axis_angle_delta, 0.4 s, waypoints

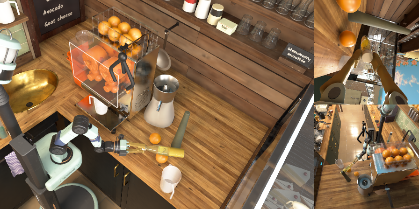R 339 -325 1022, 65 -75 -5, 3 -4 100, 25. Camera -301 -710 2264, 57 32 -76, 61 -78 13

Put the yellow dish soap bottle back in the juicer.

position: 0.0 0.0 9.9; rotation: -0.79 -0.62 0.00 0.7; gripper: 0.0
